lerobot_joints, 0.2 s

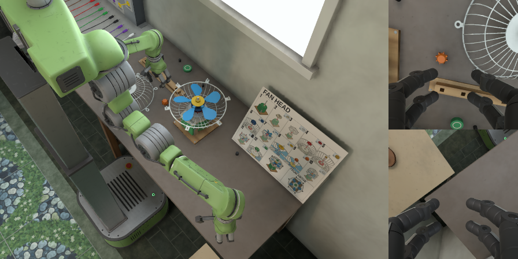R joints 85 -1 77 28 133 131 -8, 121 -669 208, 0 1 -100, 56 83 1, 36, tips 19 -26 147, 18 26 146, -18 26 147, -18 -26 147. L joints -27 -41 87 53 41 -120 -10, 391 37 141, 3 -1 -100, -20 98 -1, 45, tips 18 32 147, 18 -29 147, -18 -29 147, -18 29 147. Torso joints 833. Base. Camera -165 -854 1350, 35 40 -84, 75 -66 0
{"right_j1.pos": 85.1, "right_j2.pos": -1.1, "right_j3.pos": 76.5, "right_j4.pos": 28.1, "right_j5.pos": 132.8, "right_j6.pos": 130.7, "right_j7.pos": -8.4, "right_grip.pos": 28, "right_thumb_x.pos": 18.8, "right_thumb_y.pos": -26.2, "right_thumb_z.pos": 147.0, "right_index_x.pos": 18.4, "right_index_y.pos": 25.6, "right_index_z.pos": 146.3, "right_middle_x.pos": -18.4, "right_middle_y.pos": 25.9, "right_middle_z.pos": 146.7, "right_ring_x.pos": -18.4, "right_ring_y.pos": -26.0, "right_ring_z.pos": 146.6, "left_j1.pos": -27.3, "left_j2.pos": -41.2, "left_j3.pos": 87.1, "left_j4.pos": 52.8, "left_j5.pos": 40.7, "left_j6.pos": -120.0, "left_j7.pos": -10.4, "left_grip.pos": 36, "left_thumb_x.pos": 18.2, "left_thumb_y.pos": 32.1, "left_thumb_z.pos": 146.9, "left_index_x.pos": 18.4, "left_index_y.pos": -29.3, "left_index_z.pos": 146.7, "left_middle_x.pos": -18.4, "left_middle_y.pos": -28.9, "left_middle_z.pos": 146.7, "left_ring_x.pos": -18.4, "left_ring_y.pos": 29.2, "left_ring_z.pos": 146.8, "t1.pos": 833.2, "forward.pos": 0.0, "left.pos": 0.0, "turn_left.pos": 0.0}

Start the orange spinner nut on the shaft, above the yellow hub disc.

{"right_j1.pos": 85.1, "right_j2.pos": -1.0, "right_j3.pos": 76.4, "right_j4.pos": 28.1, "right_j5.pos": 132.8, "right_j6.pos": 130.6, "right_j7.pos": -8.3, "right_grip.pos": 28, "right_thumb_x.pos": 18.8, "right_thumb_y.pos": -26.0, "right_thumb_z.pos": 147.0, "right_index_x.pos": 18.4, "right_index_y.pos": 25.5, "right_index_z.pos": 146.3, "right_middle_x.pos": -18.4, "right_middle_y.pos": 26.2, "right_middle_z.pos": 146.9, "right_ring_x.pos": -18.4, "right_ring_y.pos": -25.4, "right_ring_z.pos": 146.7, "left_j1.pos": -29.0, "left_j2.pos": -31.6, "left_j3.pos": 78.2, "left_j4.pos": 46.0, "left_j5.pos": 36.7, "left_j6.pos": -112.6, "left_j7.pos": -10.9, "left_grip.pos": 32, "left_thumb_x.pos": 18.2, "left_thumb_y.pos": 29.3, "left_thumb_z.pos": 146.8, "left_index_x.pos": 18.4, "left_index_y.pos": -26.8, "left_index_z.pos": 146.6, "left_middle_x.pos": -18.4, "left_middle_y.pos": -26.9, "left_middle_z.pos": 146.6, "left_ring_x.pos": -18.4, "left_ring_y.pos": 27.2, "left_ring_z.pos": 146.8, "t1.pos": 833.3, "forward.pos": -0.1, "left.pos": 0.0, "turn_left.pos": 0.0}
